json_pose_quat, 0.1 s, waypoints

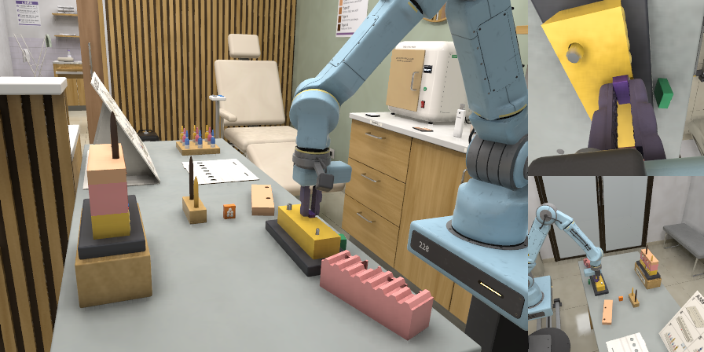R 491 -39 69, 1 -2 -100, -100 -1 -1, 11. Camera 832 620 360, -34 -89 -30, -94 35 3
{"arm": {"position": [0.491, -0.039, 0.069], "rotation": [0.003, 0.712, -0.702, 0.008], "gripper": 0.011}}

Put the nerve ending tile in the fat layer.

{"arm": {"position": [0.491, -0.039, 0.070], "gripper": 0.021}}
